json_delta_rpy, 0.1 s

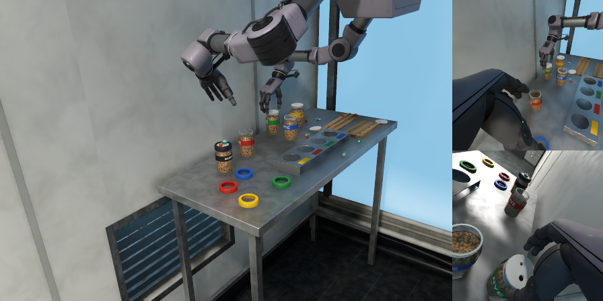R 518 -141 128, -2 1 -100, 17 99 0, 68, tips 15 5 125, 24 88 126, 5 89 125, -11 40 65, -27 38 59. L 351 331 321, -32 -38 -87, -77 64 0, 96, tips 15 12 123, 26 -105 124, 5 -106 125, -16 -106 122, -40 -102 103. Base. Camera -517 1300 687, 63 -67 -39, -75 -66 -7

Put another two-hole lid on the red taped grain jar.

{"right": {"position": {"x": -8.2, "y": -9.0, "z": 7.3}, "rotation": {"roll": 0.0, "pitch": 0.0, "yaw": -1.3}, "grip": 0.73}}
